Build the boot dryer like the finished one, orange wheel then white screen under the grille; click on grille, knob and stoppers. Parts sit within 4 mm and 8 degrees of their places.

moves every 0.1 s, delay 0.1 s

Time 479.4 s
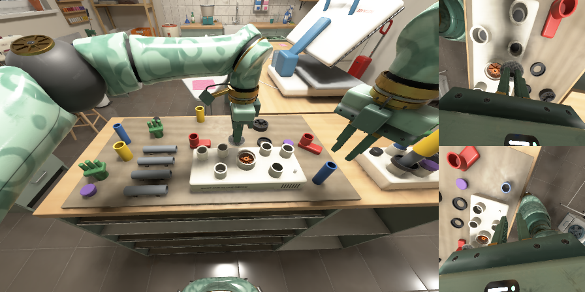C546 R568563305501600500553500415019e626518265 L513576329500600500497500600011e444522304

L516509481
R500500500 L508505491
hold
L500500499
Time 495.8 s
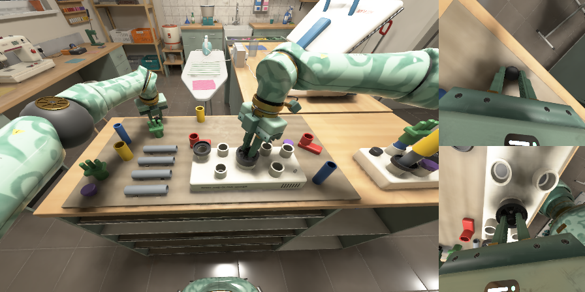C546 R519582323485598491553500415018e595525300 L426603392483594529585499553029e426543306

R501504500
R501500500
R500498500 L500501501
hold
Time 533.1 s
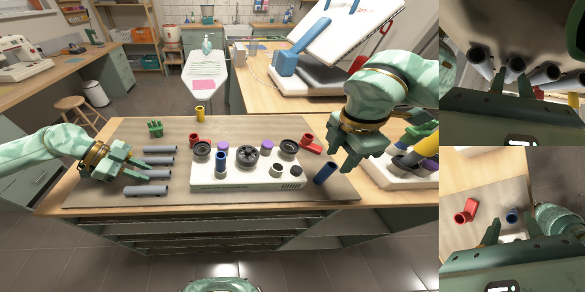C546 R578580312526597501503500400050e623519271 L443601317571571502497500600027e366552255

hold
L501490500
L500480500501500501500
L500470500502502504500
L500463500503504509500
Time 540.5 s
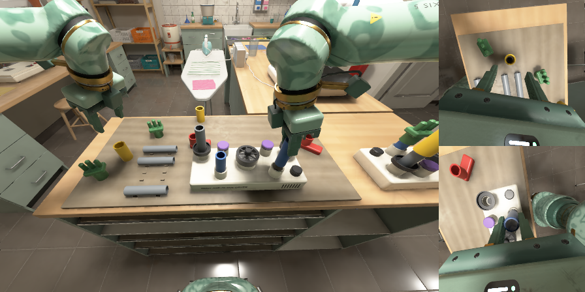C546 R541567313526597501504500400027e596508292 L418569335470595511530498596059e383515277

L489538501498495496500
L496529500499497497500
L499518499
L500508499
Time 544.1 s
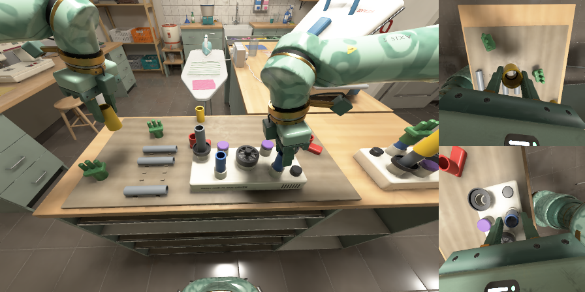C546 R540572313525597500504499400038e596511295 L426554335475597505522500597036e390506279

R516469502500503502500 L552470493501500500500
R534473503499504504500 L557480492
R546478503499504506500 L561490491e538494520
R549480503499505507500 L562496491
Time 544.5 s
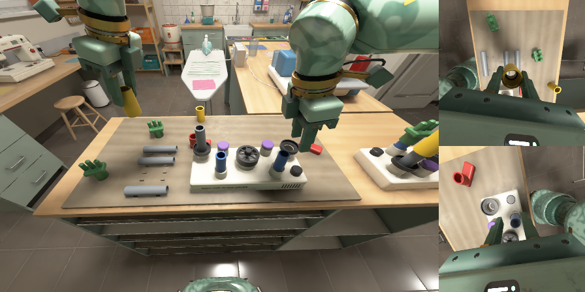C546 R551561314519598498499498400038e606507285 L449545332475597506522500597036e405499285

R550483504498506507500 L561500492
R550483504498506507500 L560502492
R551485504498506506500 L555504492
R550486504499506506500 L547505492
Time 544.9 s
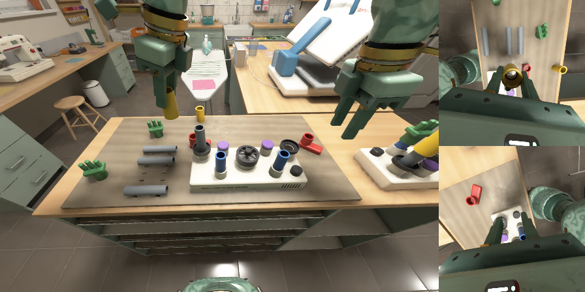C546 R572554315508599494491495401038e620510270 L473545328475597506522500597036e423498292

R547487504499505505500 L535507495
R542489504499504504500 L523508496
R534491503499502503500 L511506498
R524494502500502501500 L503502499500501500500
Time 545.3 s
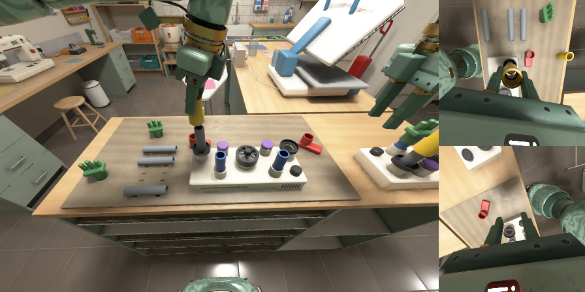C546 R589549317500600492486492401038e626513262 L484548327475597506522500597036e432500294

R513496501500501500500
hold
hold
hold
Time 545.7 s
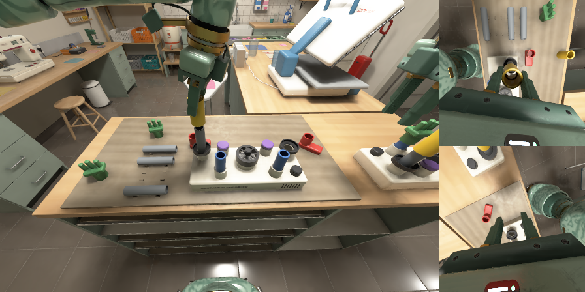C546 R593548317500600492485492402038e627513261 L485548327475597506523500597036e432500294

hold
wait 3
L500504501500500499500
L500509502
L499511501
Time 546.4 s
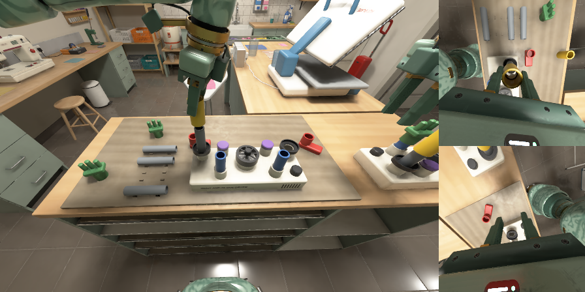C546 R593548317500600492485492402038e627513261 L484549327476597506523500597036e431501295

L500510500
L500510500
L500511499
L500513499
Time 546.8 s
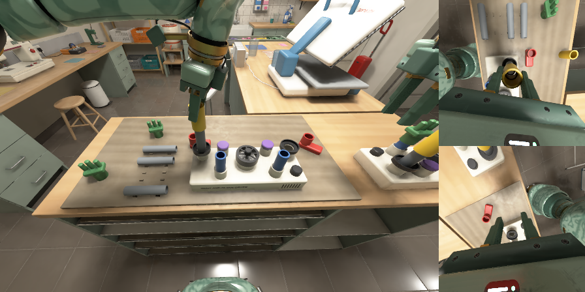C546 R593548317500600492485492402038e627513261 L484554327476597506523500597036e431504296

L500514499e498512506
L500513499
L500512499
hold
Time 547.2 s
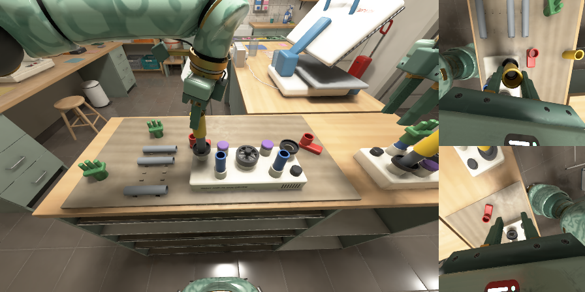C546 R593548317500600492485492402038e627513261 L485560327476597506523500597036e430508298

L500502500
hold
hold
L500500499500500500511
hold
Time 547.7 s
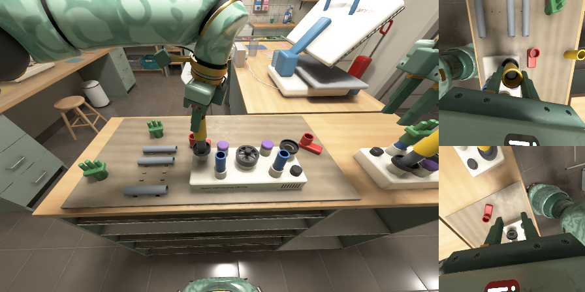C546 R593548317500600492485492402038e627513261 L485561327476597506523500597036e430509299

hold
hold
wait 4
L500497500
L502490499
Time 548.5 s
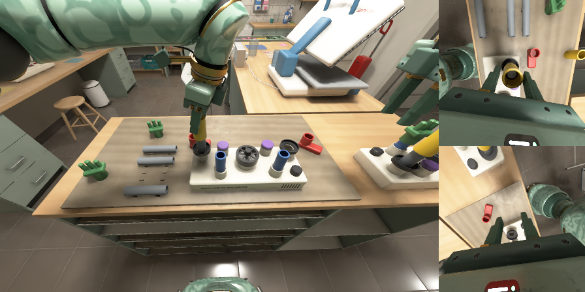C546 R593548317500600492485492402038e627513261 L485561327476597506523500597047e430509299

L504482499
L503475500
L498472503500499500508
L483478513500496500500
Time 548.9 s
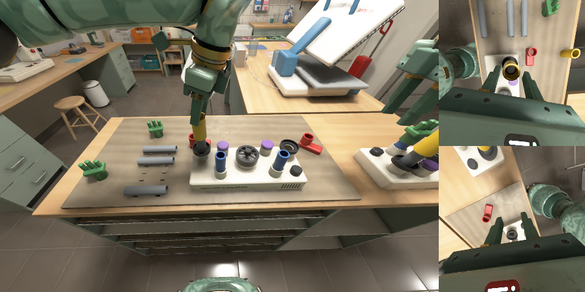C546 R593548317500600492485492402038e626513261 L485552328476597506523500597047e432503296

L467486523500494500500
L456493531500492500500
L453496533500490500500
L452498534500489500500
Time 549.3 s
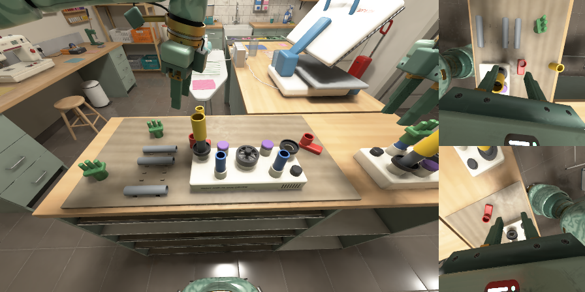C546 R593548317500600492485492402038e627513261 L470548340476597502512500599055e426501294

L453500534501489501500
L452505534501488501500
L453510533501488501500
L456520531500488501500
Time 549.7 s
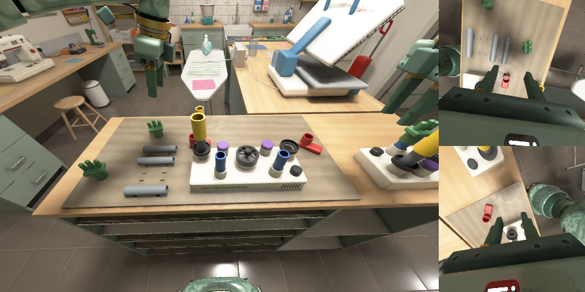C546 R593548317500600492485492402038e627513261 L450550354475597498495500600055e423504295

L461530528500489501500
L468540523501489501500
L476547517501490501500
L485548511501492501500e494534510
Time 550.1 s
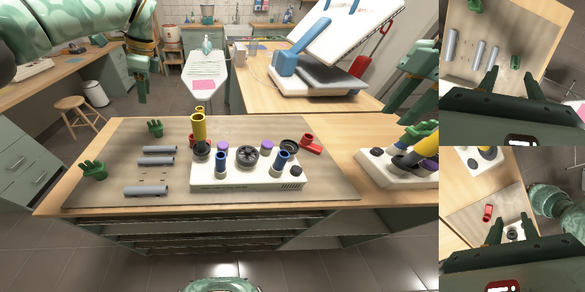C546 R593548317500600492485492402038e627513261 L436565364475597494479500598055e422515300

L492544506501494500500
L496534503501495500500
L499524500
L501512499
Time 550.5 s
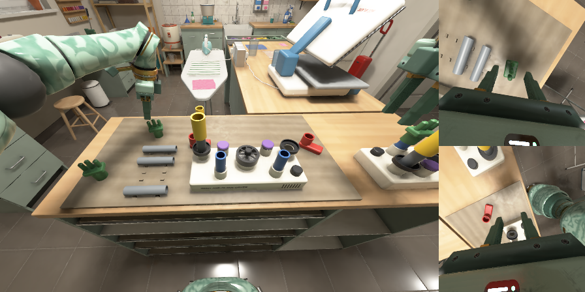C546 R593548317500600492485492402038e627513260 L434580365476597493471500596055e420525302

hold
L500499500500499500500
hold
L500500499500500500500
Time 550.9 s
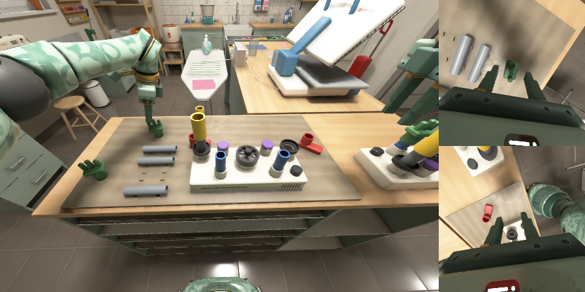C546 R593548317500600492485492402038e627513261 L434581366476597493471500596055e420525302

L500500499
hold
L500500500
L501507501
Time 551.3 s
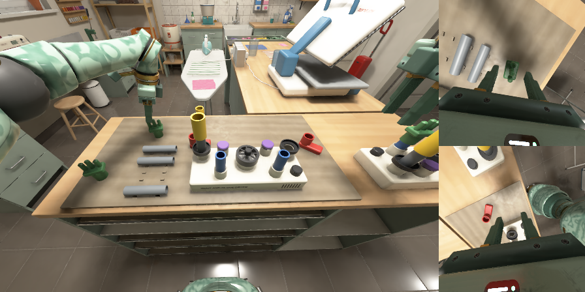C546 R593548317500600492485492402038e627513261 L434581365476597493471500596055e420526302

L502516502
L502523502
L502526502500500499500
L501528501
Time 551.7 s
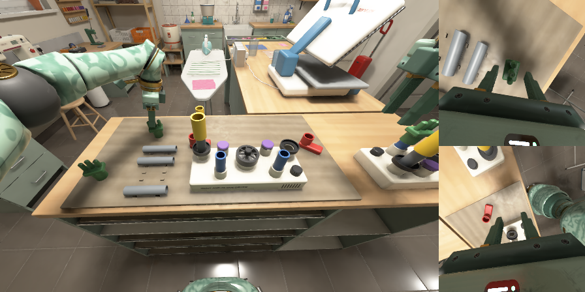C546 R593548317500600492485492402038e627513261 L435589366476597493471500596055e421531303

L500526500
L500521499
L500515499
hold
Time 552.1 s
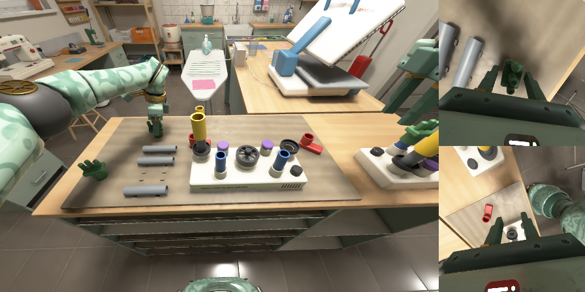C546 R593548317500600492485492402038e627513260 L435599366476597492471500596055e421536304

L500502500
hold
L500499499500501500477
hold
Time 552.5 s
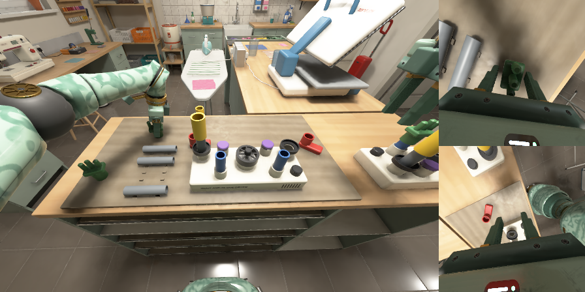C546 R593548317500600492485492402038e627513261 L435599367476597493471500596036e421536304

hold
hold
L500500500500500500494
hold
hold
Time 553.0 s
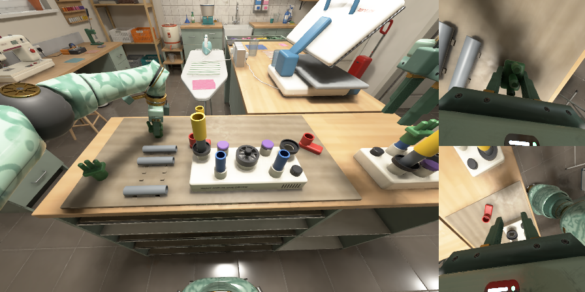C546 R593548317500600492485492402038e627513261 L435599367476597493472500596036e421536304

hold
L500490499
L500479499
L500466499
L501457498500501500500
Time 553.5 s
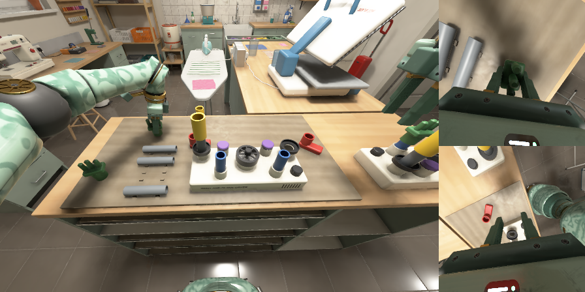C546 R593548317500600492485492402038e627513260 L435594366476597493472500596036e421532303

L504448496500502500500
L506443494500502500500
L509441492500503501500
L512442489500503501500
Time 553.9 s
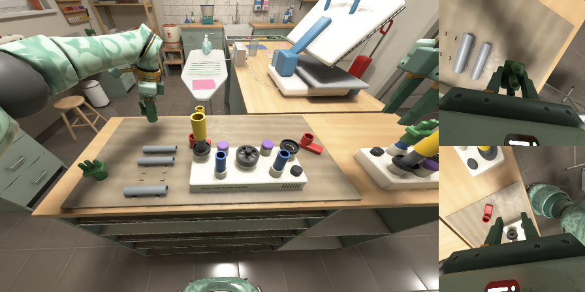C546 R593548317500600492485492402038e627513261 L437572365476597494475500597036e422518301

L517444484499503500500
L522448480499503500500
L527453476500503500500
L533460471500503500500
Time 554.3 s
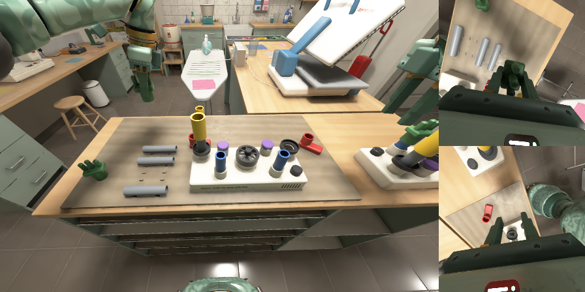C546 R593548317500600492485492402038e627513261 L444550358475597495479500598036e426505296

L537469467500504500500
L541477464499504500500e505484491
L544486462499504500500e505489493
L545494461500503500500
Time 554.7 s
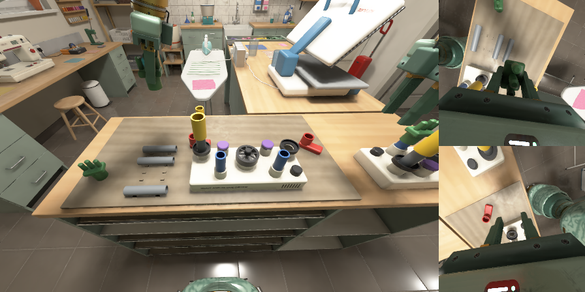C546 R593548317500600492485492402038e627513261 L460538345475597497485500599036e428497292

L545500460500503500500
L546503460499504499500
L546508460499504499500
L545513461500503499500
